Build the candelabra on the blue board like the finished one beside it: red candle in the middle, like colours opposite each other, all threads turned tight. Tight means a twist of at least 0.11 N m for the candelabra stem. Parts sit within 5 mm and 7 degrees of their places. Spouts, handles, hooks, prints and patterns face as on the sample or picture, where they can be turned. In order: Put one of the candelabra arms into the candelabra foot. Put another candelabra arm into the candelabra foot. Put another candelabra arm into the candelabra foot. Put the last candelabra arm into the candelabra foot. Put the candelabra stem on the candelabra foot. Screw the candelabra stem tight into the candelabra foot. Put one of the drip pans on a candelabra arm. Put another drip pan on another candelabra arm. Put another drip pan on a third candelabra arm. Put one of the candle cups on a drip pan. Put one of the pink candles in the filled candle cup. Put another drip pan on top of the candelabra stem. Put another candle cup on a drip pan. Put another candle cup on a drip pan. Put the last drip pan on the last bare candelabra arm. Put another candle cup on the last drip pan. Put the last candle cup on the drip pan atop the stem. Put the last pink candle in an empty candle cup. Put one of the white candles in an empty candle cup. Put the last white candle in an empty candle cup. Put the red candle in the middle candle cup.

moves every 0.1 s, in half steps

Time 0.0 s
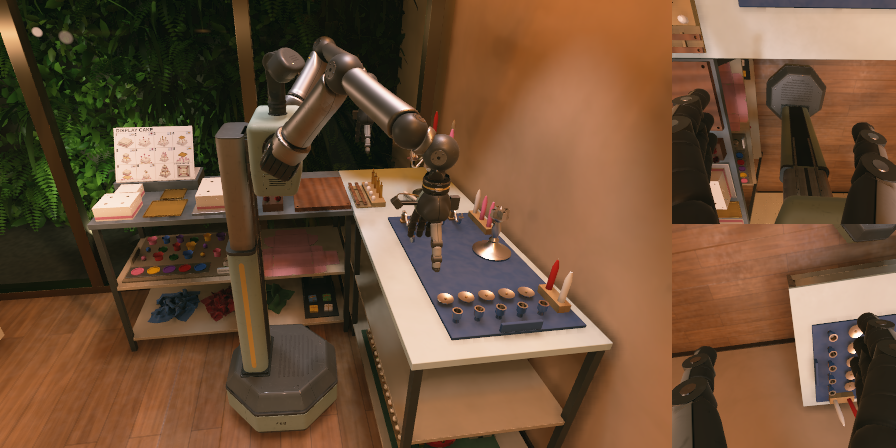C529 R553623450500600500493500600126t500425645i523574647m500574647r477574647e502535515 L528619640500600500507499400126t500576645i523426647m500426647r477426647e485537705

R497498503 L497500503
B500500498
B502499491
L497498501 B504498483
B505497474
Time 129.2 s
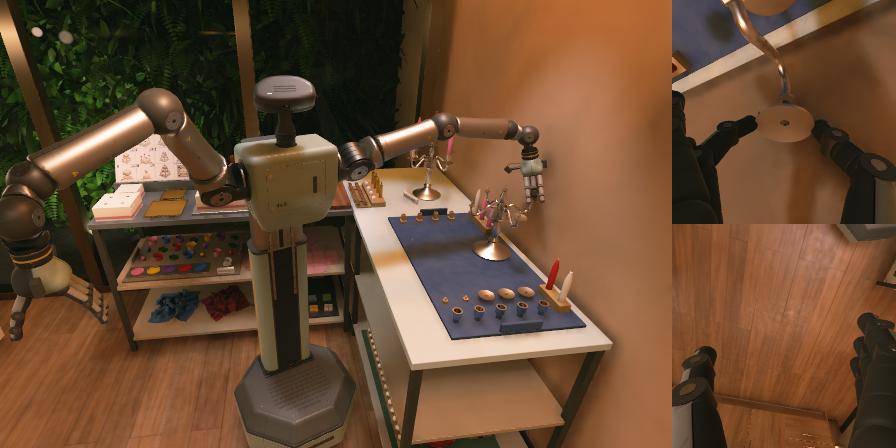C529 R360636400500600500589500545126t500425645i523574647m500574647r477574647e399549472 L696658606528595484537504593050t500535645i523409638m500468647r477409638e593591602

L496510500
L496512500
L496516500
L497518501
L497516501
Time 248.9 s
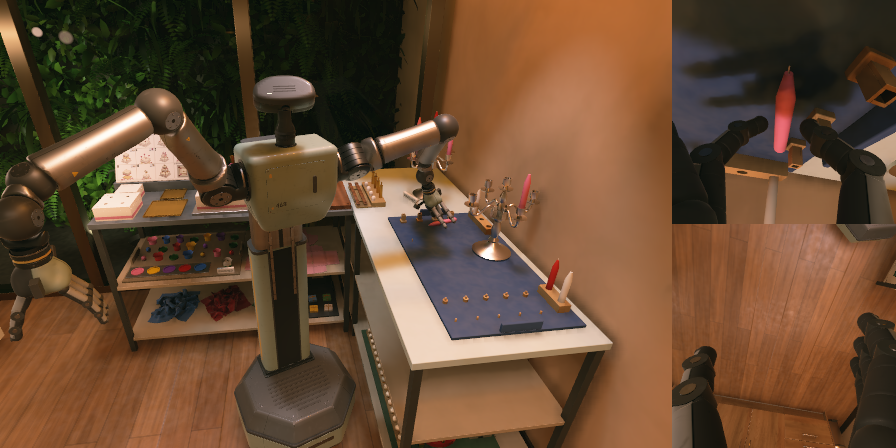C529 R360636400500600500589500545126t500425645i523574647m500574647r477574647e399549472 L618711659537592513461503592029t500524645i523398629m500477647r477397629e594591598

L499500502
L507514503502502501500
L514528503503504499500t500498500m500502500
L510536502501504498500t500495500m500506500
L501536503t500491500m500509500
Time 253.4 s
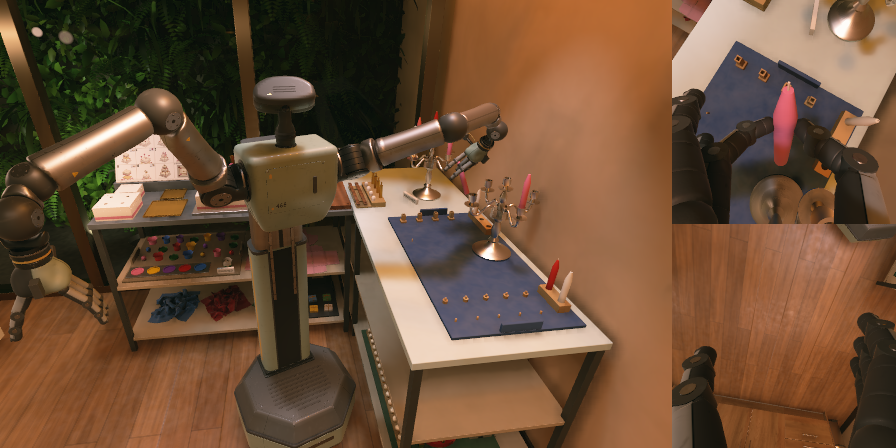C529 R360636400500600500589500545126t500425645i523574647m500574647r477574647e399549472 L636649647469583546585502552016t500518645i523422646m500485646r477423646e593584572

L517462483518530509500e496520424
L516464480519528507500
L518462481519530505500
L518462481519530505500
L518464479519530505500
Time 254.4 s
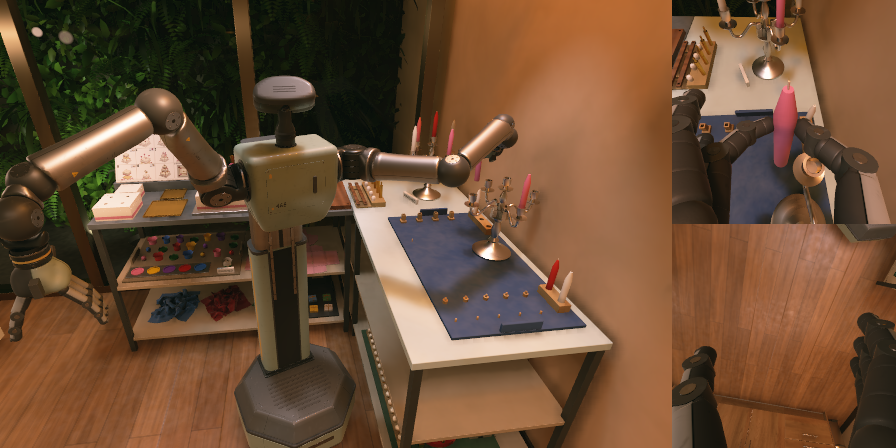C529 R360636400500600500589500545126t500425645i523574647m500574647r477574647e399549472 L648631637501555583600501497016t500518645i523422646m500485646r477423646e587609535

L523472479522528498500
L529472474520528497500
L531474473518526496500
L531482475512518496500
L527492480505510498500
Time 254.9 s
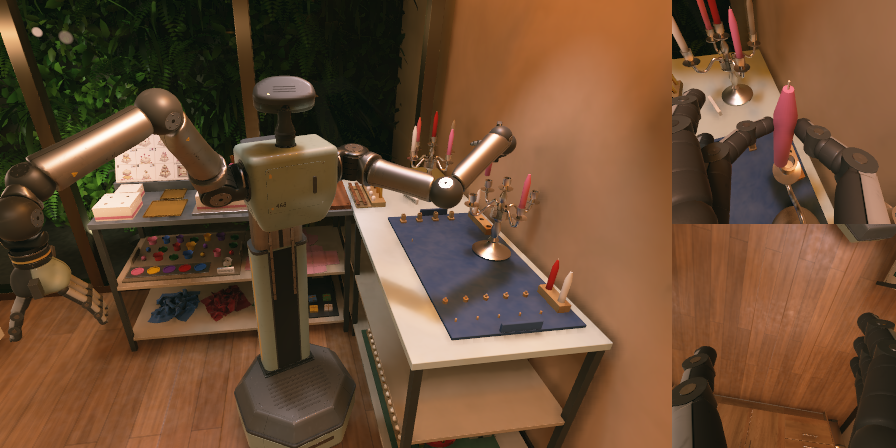C529 R360636400500600500589500545126t500425645i523574647m500574647r477574647e399549472 L656624630523540589597501474016t500518645i523422646m500485646r477423646e582622527

L517498489503504499500
hold
hold
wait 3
L497500503
hold
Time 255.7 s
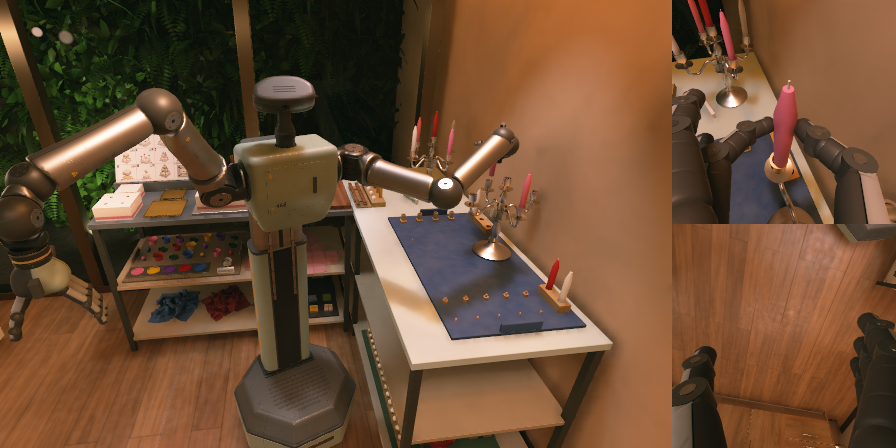C529 R360636400500600500589500545126t500425645i523574647m500574647r477574647e399549472 L659624628525539589596501473016t500518645i523422646m500485646r477423646e582622527

hold
hold
L500502511
L504506518499500502500
L504512518
L501518513499500502500
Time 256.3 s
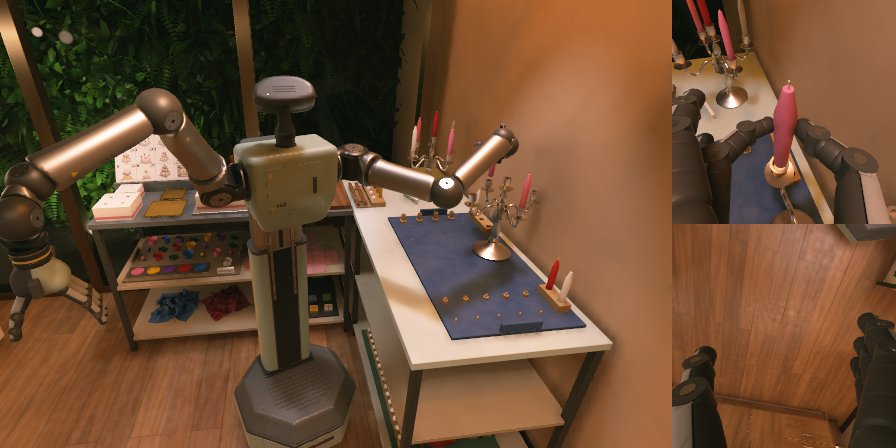C529 R360636400500600500589500545126t500425645i523574647m500574647r477574647e399549472 L660626631524540589596502473016t500518645i523422646m500485646r477423646e583623529

L500518506
L499514502
L497512501
L497512503
L497512503
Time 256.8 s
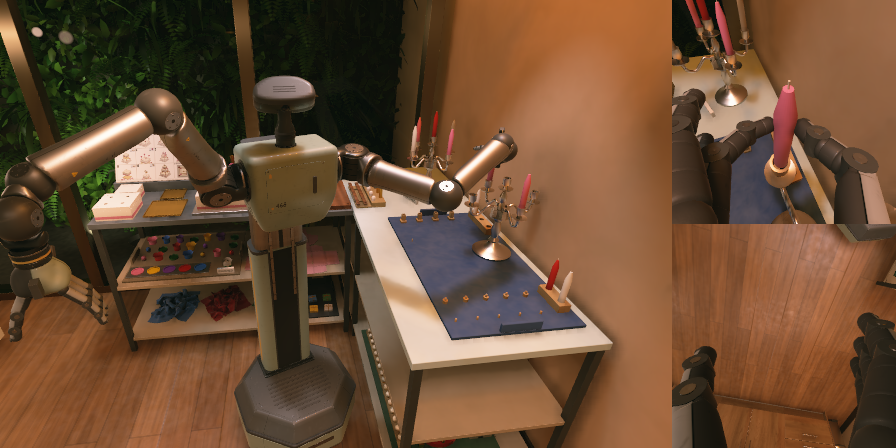C529 R360636400500600500589500545126t500425645i523574647m500574647r477574647e399549472 L660631631524540589596503473016t500518645i523422646m500485646r477423646e583625529

L499514502
L499514502
L497514501t500488495m500516494
L497512501t500485494m500520492
Lt500483493m500523490
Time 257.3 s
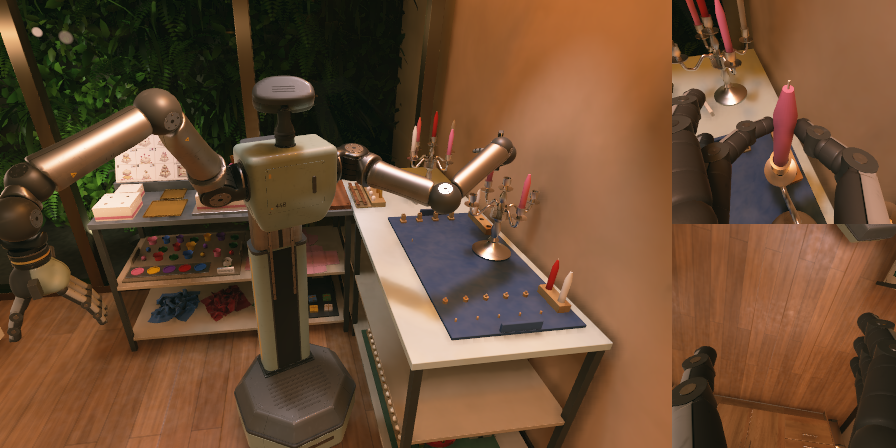C529 R360637400500600500589500545126t500425645i523574647m500574647r477574647e399549472 L659633631524539589596502473015t500517645i523422646m500485646r477423646e582627529

Lt500482491m500527487
Lt500480490m500530485
L500508504t500478489m500533483
L500504511491500501500
L499502515483500500500
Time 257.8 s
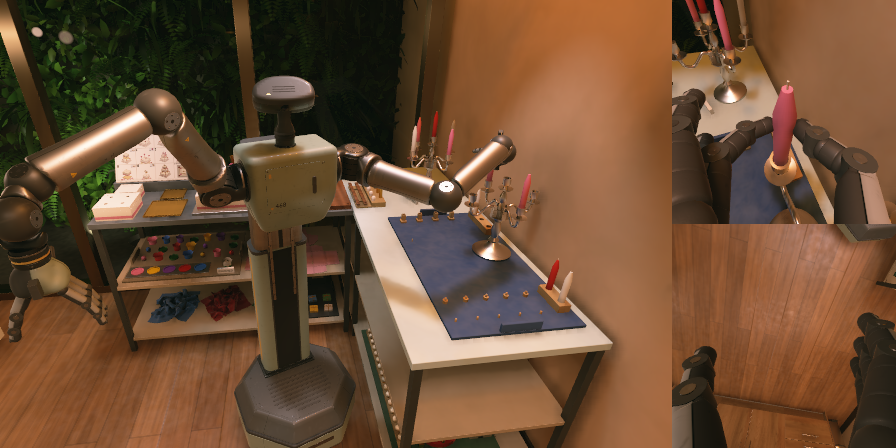C529 R360637400500600500589500545126t500425645i523574647m500574647r477574647e399549472 L659633632524543587596501473014t500516644i523422646m500485646r477423646e583626529

L498504512
L500508506
L501512503497500501500
L500514500
hold
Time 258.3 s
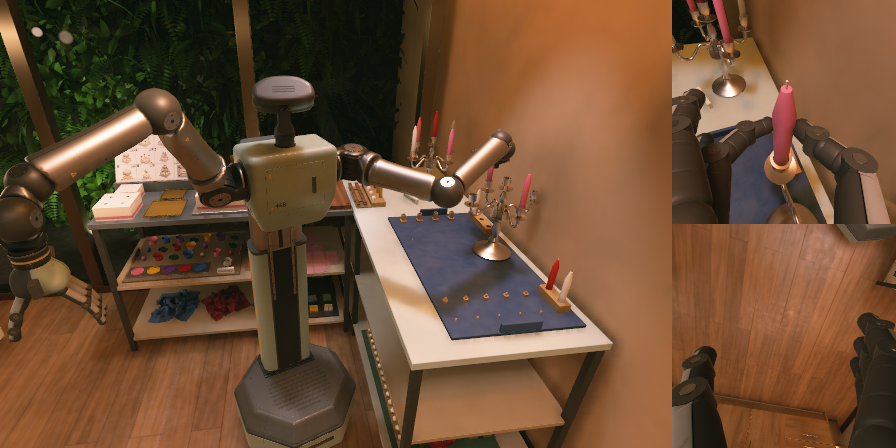C529 R360637400500600500589500545126t500425645i523574647m500574647r477574647e399549472 L659634633524545586596500473014t500516644i523422646m500484646r477423646e584623530

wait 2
L500506504t500489496m500518493
L499504504t500501500m500501500
L499502504m500499500
hold
Lt500501500
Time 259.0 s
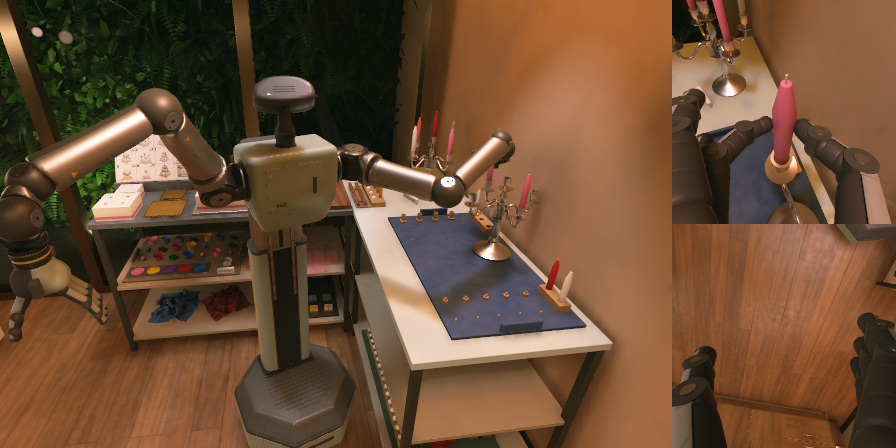C529 R360636400500600500589500545126t500425645i523574647m500574647r477574647e399549472 L659634633524546586596500473018t500518644i523422646m500482647r477423646e584623530

L498498499m500500499
L493492489t500505500i500498499m500495500r500498499
L489486477t500508500i500487493m500492499r500487493
L489482472i500481489m500494500r500481489
L490484475t500504500i500482488m500497500r500482488
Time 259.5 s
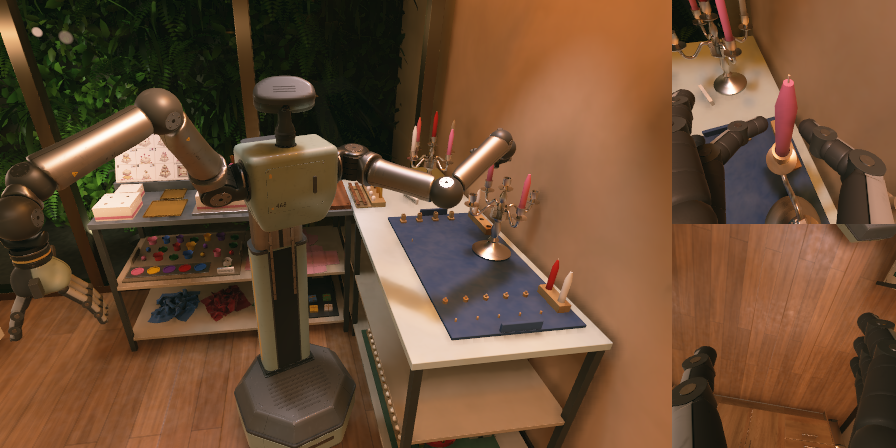C529 R360636400500600500589500545126t500425645i523574647m500574647r477574647e399549472 L658632629524546585596500473030t500524644i523411640m500476646r477412640e582622528

L495490485r500488492
Lr500492494
Li500494494r500495496
hold
Li500493494r500499499
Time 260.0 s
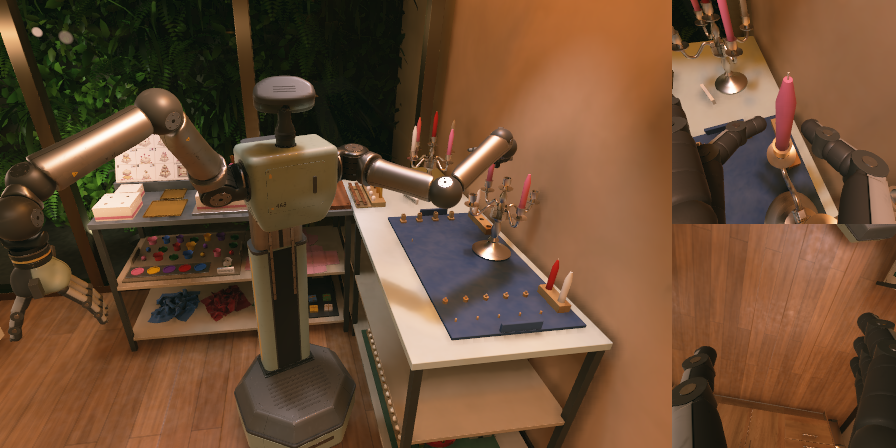C529 R360636400500600500589500545126t500425645i523574647m500574647r477574647e399549472 L657631627524546585596500473032t500526644i523404635m500476646r477399631e581621526

Lr500498498
L495494496496500500500t500501500m500499500
L489486485489498502500
L482478478481496506500i500496496
L483472477471494508500
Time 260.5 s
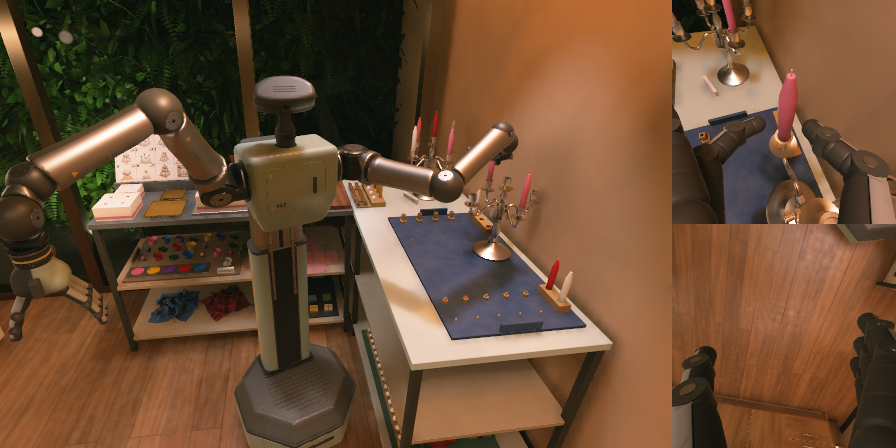C529 R360636400500600500589500545126t500425645i523574647m500574647r477574647e399549472 L655628623522553582597500474034t500526644i523401632m500475647r477399631e581614526

L485464482464492510500
L490460492464492510500i500498498
L496458505464492510500e501362573
L504460518462492509500e499360604
L511468528463492508500e501384629
